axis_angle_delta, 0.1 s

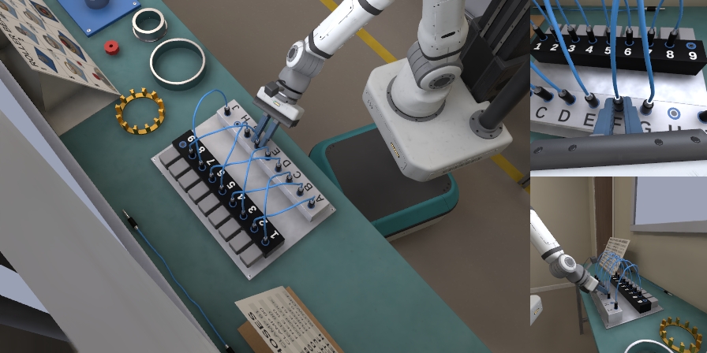R 541 23 71, 64 38 -66, 50 -86 -1, 13. Base. Camera 760 547 1195, -16 -35 -92, -93 37 2

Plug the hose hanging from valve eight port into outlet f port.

position: 0.0 -0.1 0.2; rotation: 0.77 -0.63 -0.08 0.4; gripper: 2.5
